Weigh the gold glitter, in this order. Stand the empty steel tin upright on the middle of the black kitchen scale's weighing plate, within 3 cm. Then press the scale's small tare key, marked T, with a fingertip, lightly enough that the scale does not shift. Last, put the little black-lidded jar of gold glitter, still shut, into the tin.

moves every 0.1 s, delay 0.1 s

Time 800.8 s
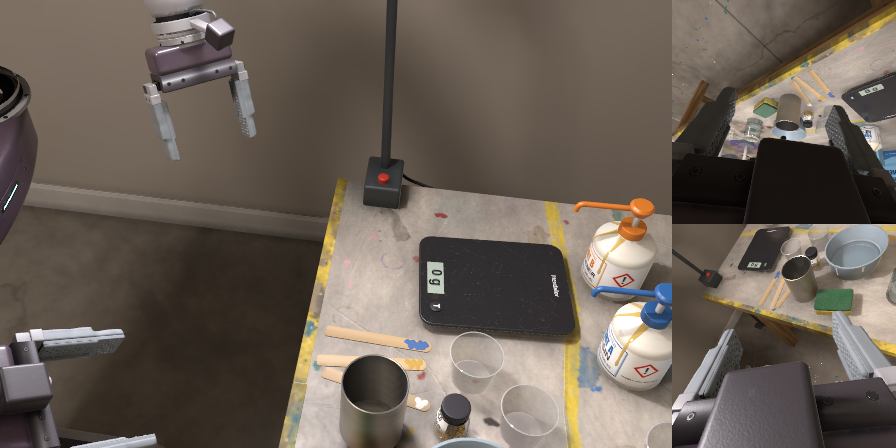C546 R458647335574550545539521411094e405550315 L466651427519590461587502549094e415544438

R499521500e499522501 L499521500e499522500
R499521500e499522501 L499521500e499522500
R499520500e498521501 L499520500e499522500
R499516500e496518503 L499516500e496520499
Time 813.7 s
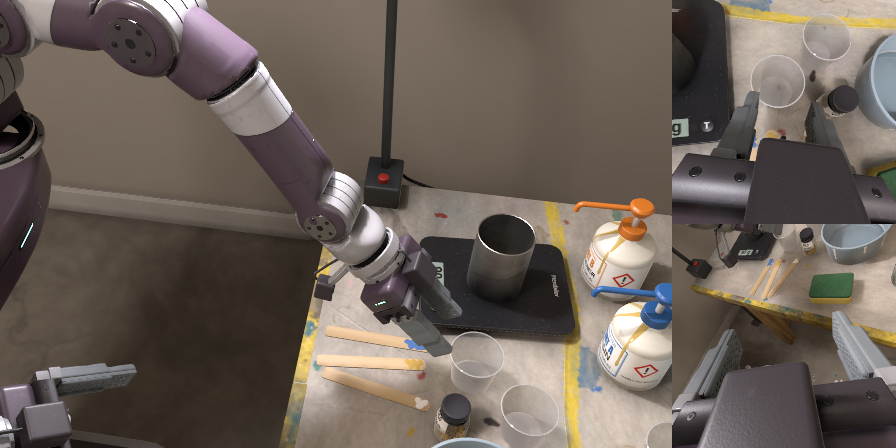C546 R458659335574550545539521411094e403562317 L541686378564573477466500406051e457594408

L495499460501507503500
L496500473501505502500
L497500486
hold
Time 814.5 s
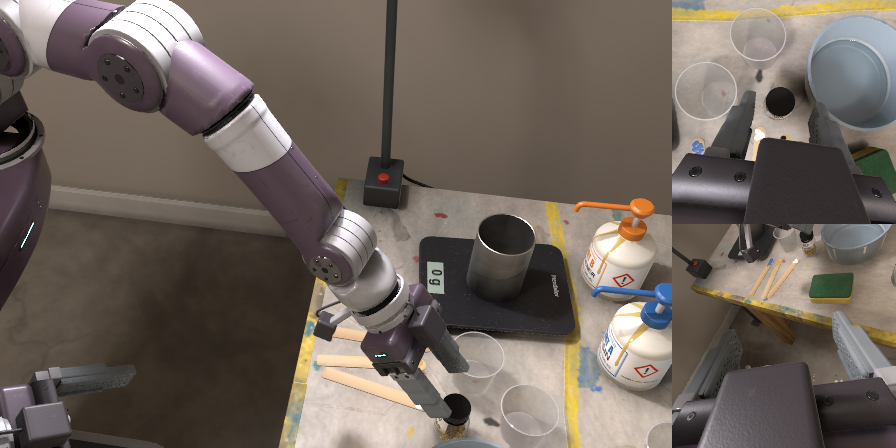C546 R458659335574550545539521411094e403562317 L539686360558577472456500410056e457597400

hold
hold
L501504501500500501491
L503509500
L505512499501500501500
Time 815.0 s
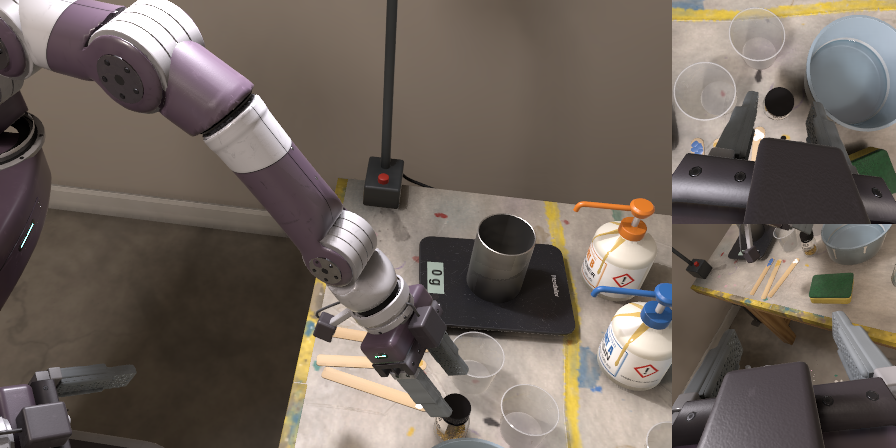C546 R458659335574550545539521411094e403562317 L539688360557577472456500410047e458600399

L506511499
L505509499
L504506499
L502503499
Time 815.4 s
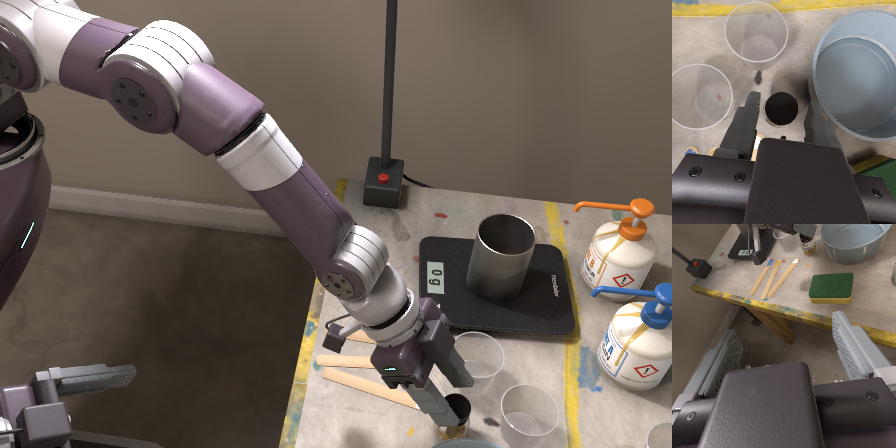C546 R458659335574550545539521411094e403562317 L542692359556578473456501410047e459604399

L500501500
hold
L499499501499500500460
L499499501499500500460
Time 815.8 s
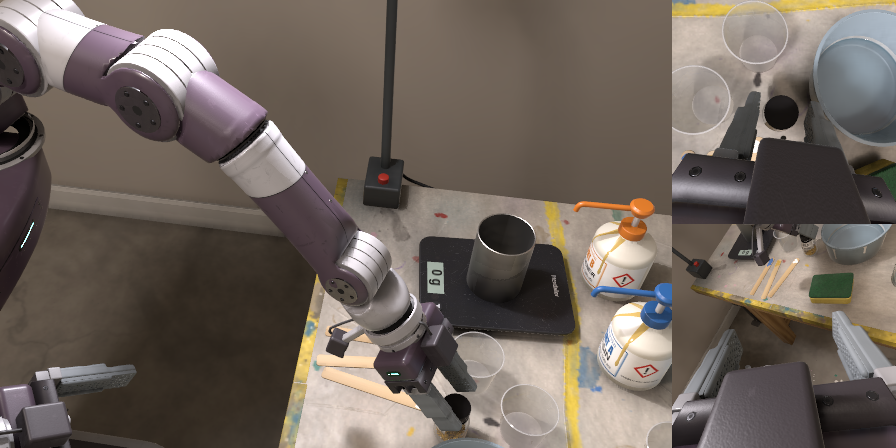C546 R458659335574550545539521411094e403562317 L542693359556578473456500410047e460606399

L499499501500500500462
hold
hold
hold
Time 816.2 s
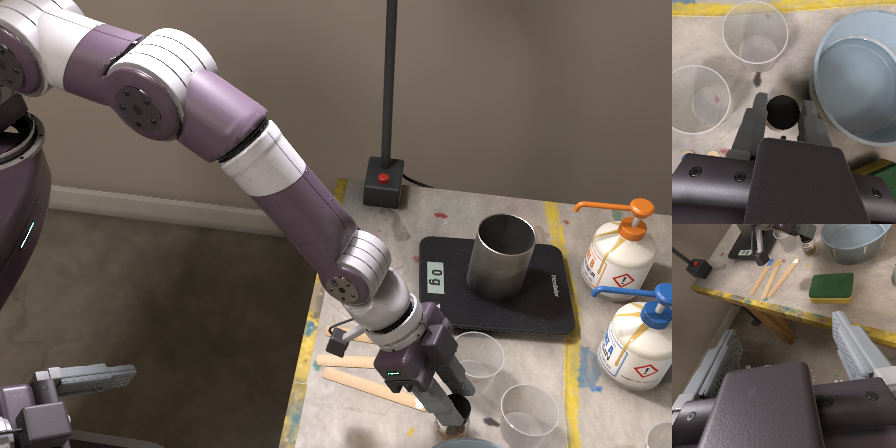C546 R458659335574550545539521411094e403562317 L542693359556578473456500410034e460606399

L500490501
L500480502
L500466503500499500500
L500457504
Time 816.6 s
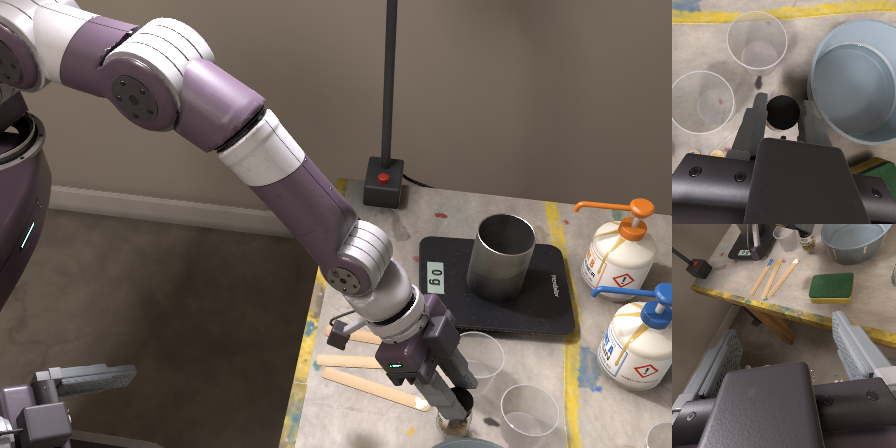C546 R458659335574550545539521411094e403562317 L542688359556578473456500410034e459603399

L503450508500498500500
L505451514500498500500
L509455524500496501500
L512463533500494501500
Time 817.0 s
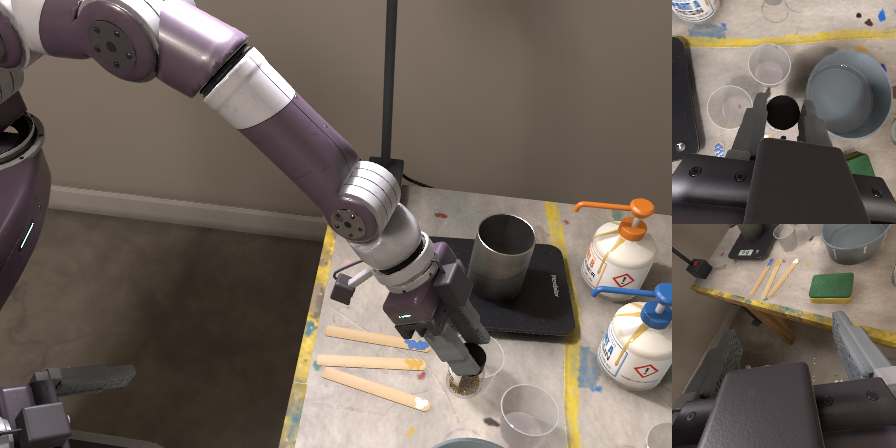C546 R458659335574549545540521411094e403562317 L544668363557578474459500409034e456591402

L516474542500492501500
L518484547501491501500
L519490550501491501500
L519492551501491500500
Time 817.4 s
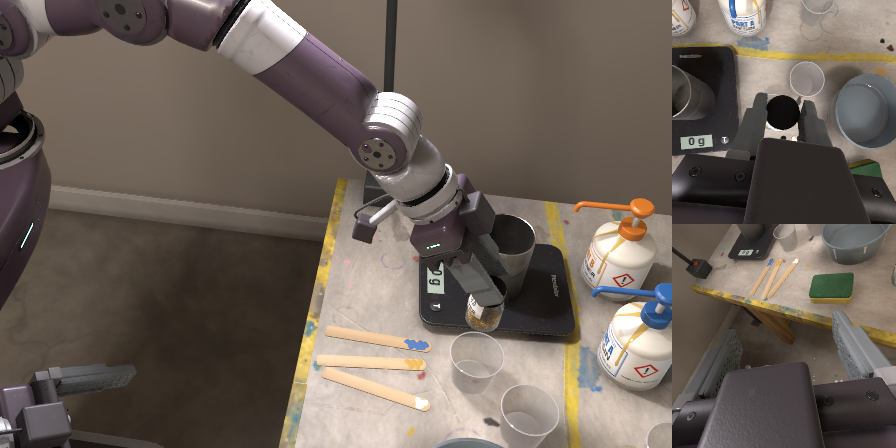C546 R458659335574550545539521411094e403563317 L551659381558579481469500405034e457585410

L518495551500490500500
L518495550500490500500
L518496550500491501500
L517500548501492501500
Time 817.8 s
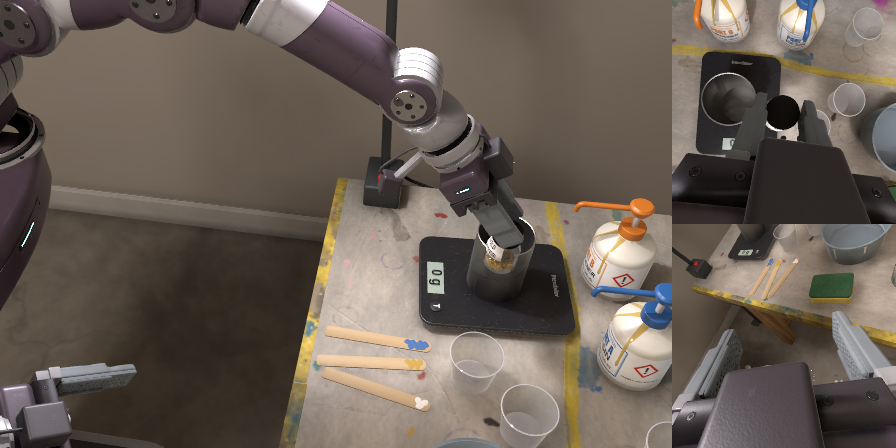C546 R458659335574550545539521411094e403562317 L560657402559580489482500402034e460587418

L514512538501493503500
L509524525501495505500
L504531513501497506500
L501533505501499506500
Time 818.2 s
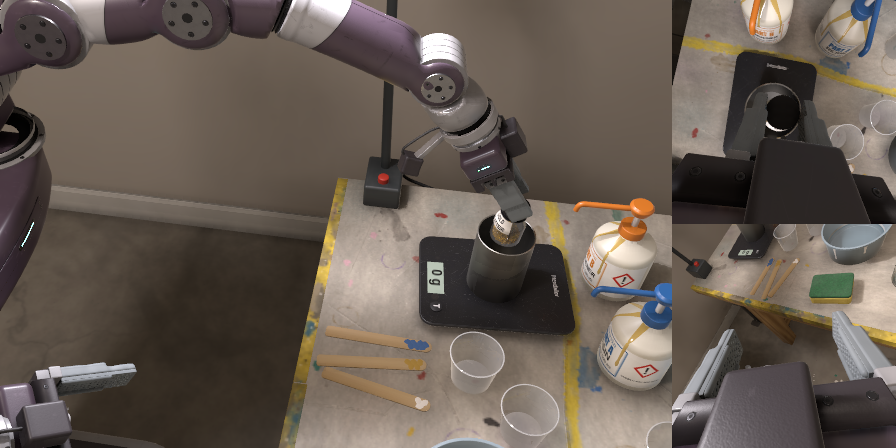C546 R458659335574550545539521411094e403562317 L565664416555583495491500400034e466596424

L499528501500500505500
L499519501500500503500
L498509501
L498502500
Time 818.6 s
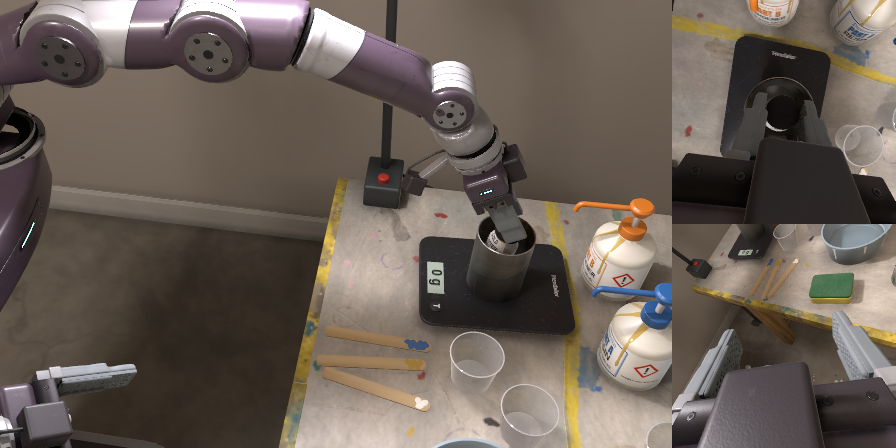C546 R458659335574550545539521411094e403562317 L566675417549587496492500400034e470606425

hold
hold
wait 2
L499506501500500502500
L499513501500500505500
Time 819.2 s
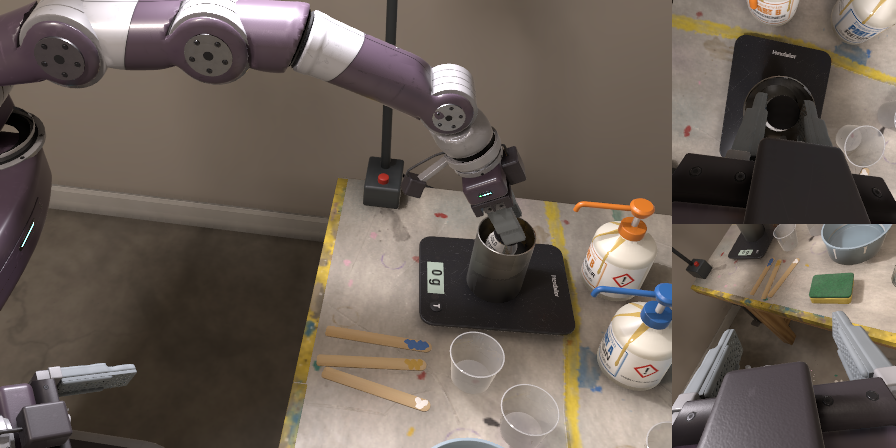C546 R458659335574550545539521411094e403562317 L565675417549587496492500400034e470608425

L499516501500500505500
L500515501
L501513501500500501500
L501510500
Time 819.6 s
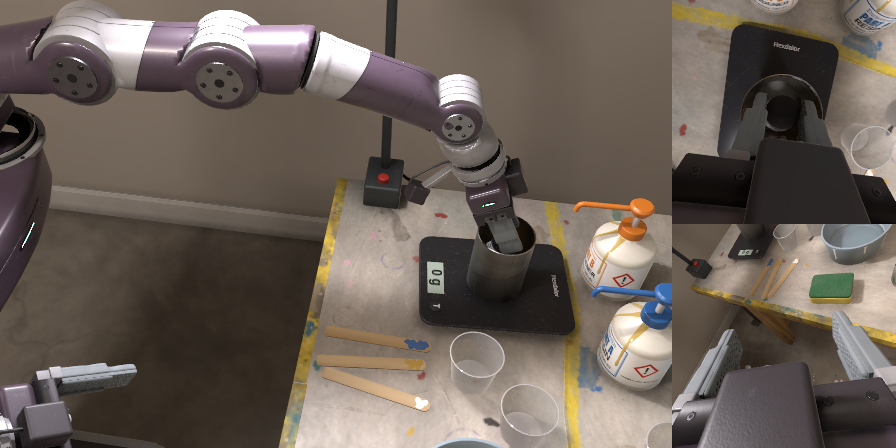C546 R458659335574550545539521411094e403562317 L566682417544590496492500400034e472619425

L500510500
L499508500500500500500
L499506500
hold
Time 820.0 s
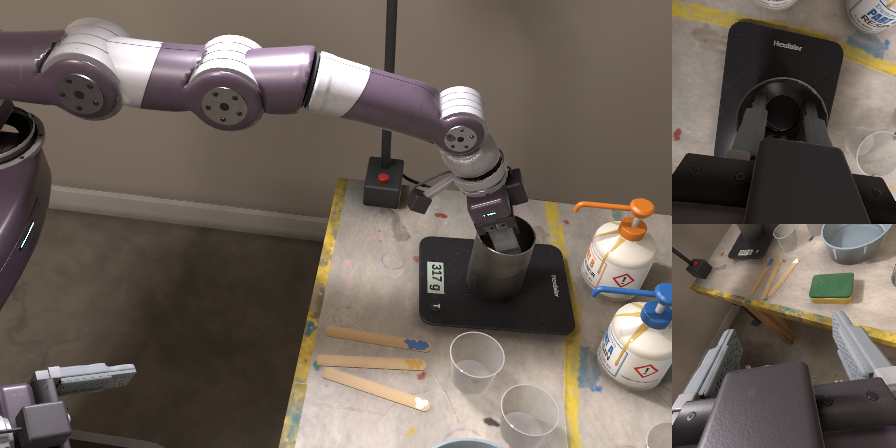C546 R458659335574550545539521411094e403562317 L566685417544590496492500400034e473625425

hold
hold
hold
L498501500
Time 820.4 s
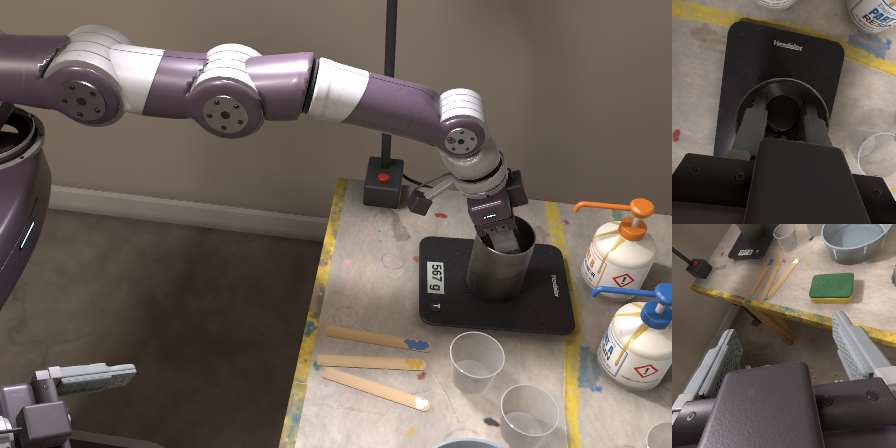C546 R458659335574550545539521411094e403562317 L566685417544590496492500400034e473626425

L498500500500500500510
L498500500500500500505
hold
hold
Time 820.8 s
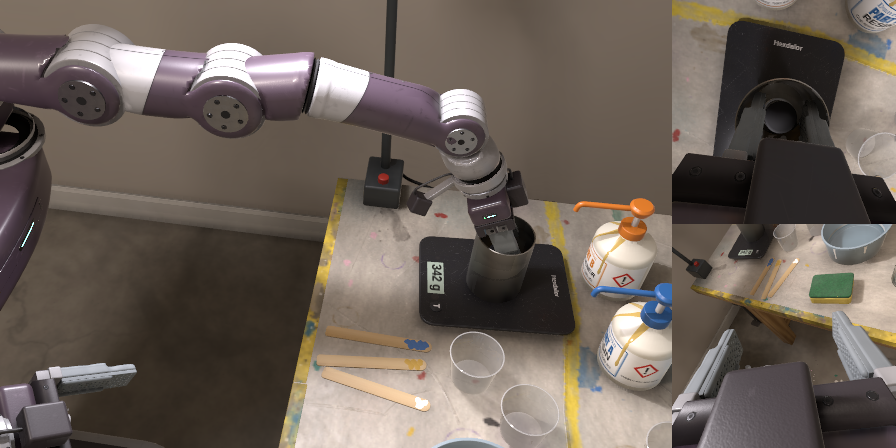C546 R458659335574550545539521411094e403562317 L566685417544590496492500400037e473626425

hold
hold
L498500500500500500490
L498500500500500500490
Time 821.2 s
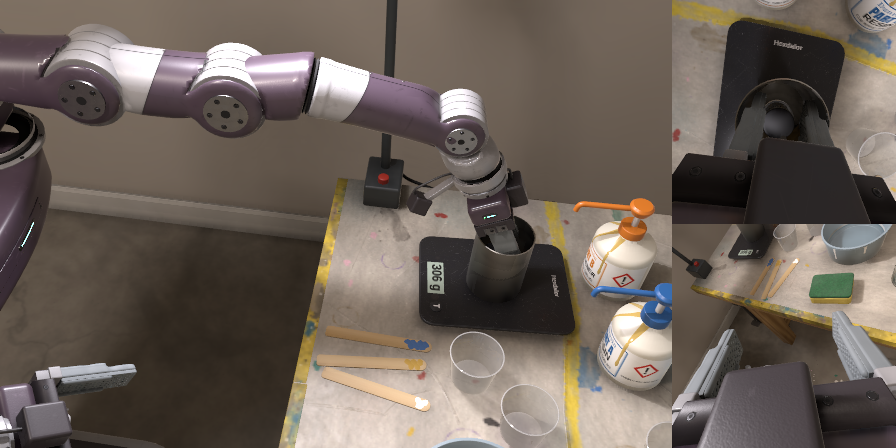C546 R458659335574550545539521411094e403562317 L566685417544590496492500400037e473626425

L499498500500500500504
hold
hold
hold
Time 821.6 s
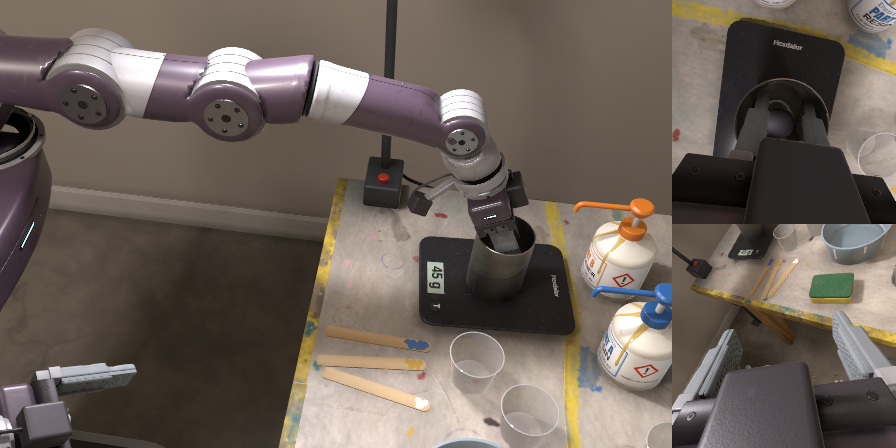C546 R458659335574550545539521411094e403562317 L566686417543590496492500400031e473628425

L497495501
L495487501500500499500
L493478501
L491469500500500499500
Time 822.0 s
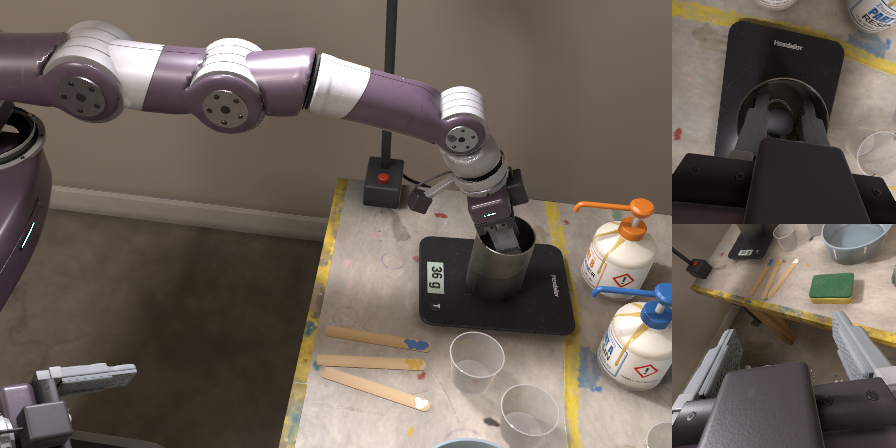C546 R458659335574550545539521411094e403562317 L566684417544590496492500400031e472621425

L488466501500500498511
L483466502500500495500
L476470502499500491524
L468472503499500487500
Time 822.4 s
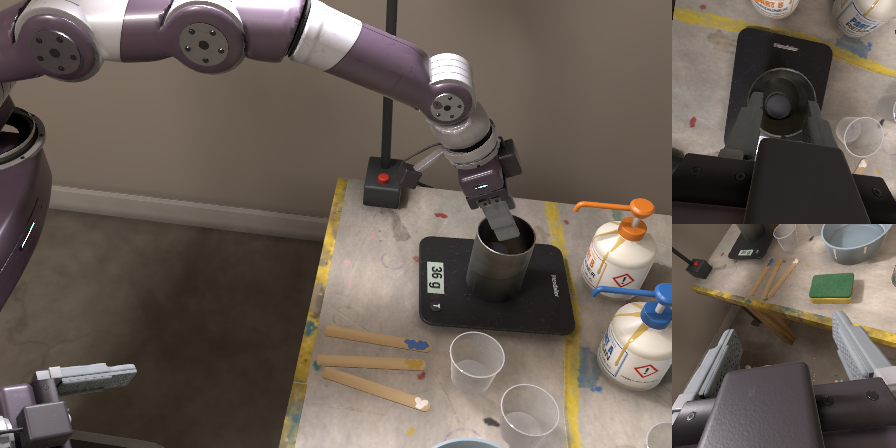C546 R458659335574550545539521411094e403562317 L562671417548588496492500400042e468600425

L464474503499500485521
L464476503499500485500
L470481503499500488508
L480487502499500492500
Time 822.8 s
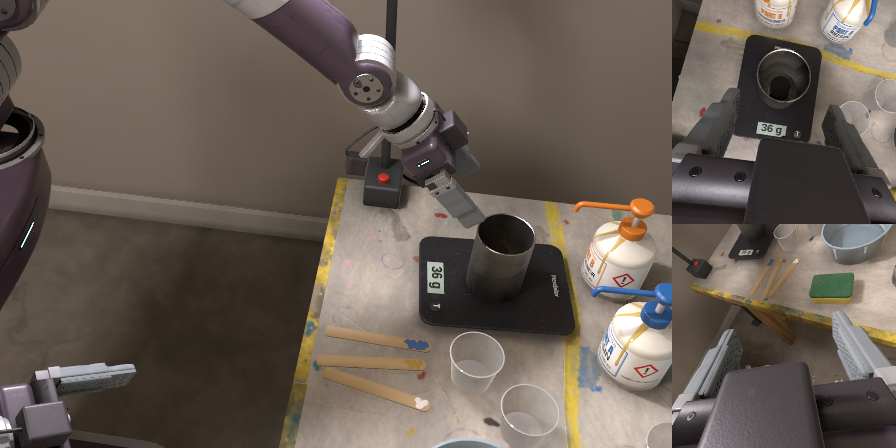C546 R458659335574550545540521411094e403563317 L548660418565575494491500400086e453578426

L489492501499500495500
L496496500500500498500
hold
hold
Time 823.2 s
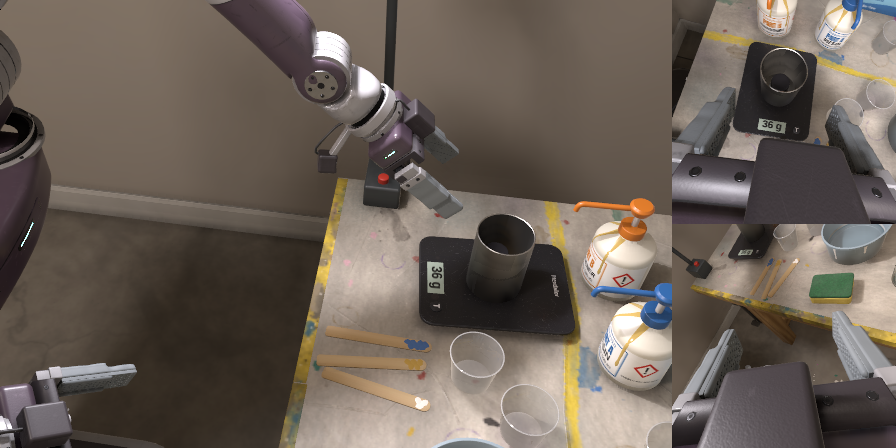C546 R458659335574550545539521411094e403563317 L543657419572569494492500400094e447573427

hold
L499499501
hold
hold
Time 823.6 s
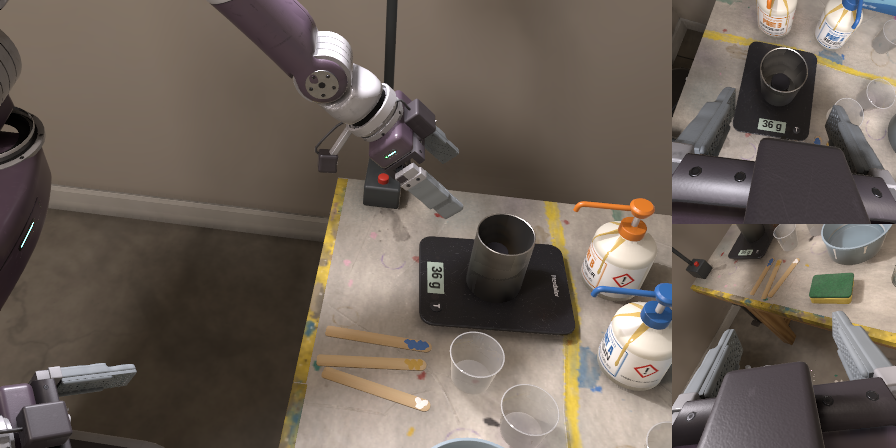C546 R458659335574550545539521411094e403562317 L543657419572570494492500400094e447573427

hold
hold
hold
hold
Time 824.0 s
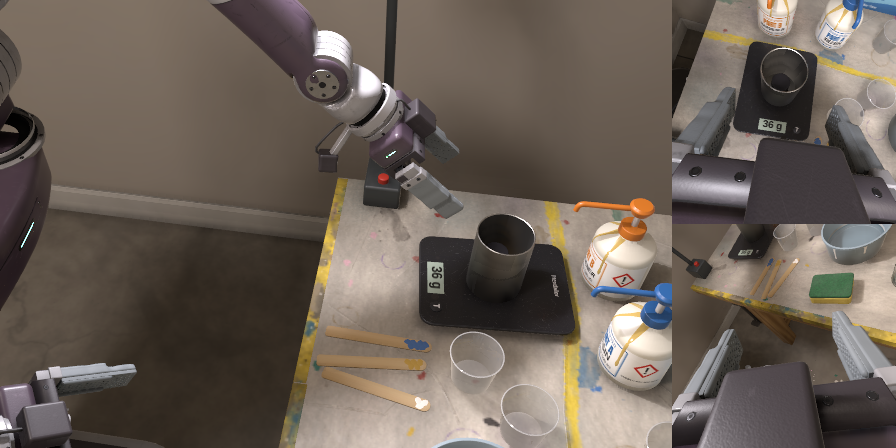C546 R458659335574550545539521411094e403562317 L543657419572570494492500400094e447573427

done
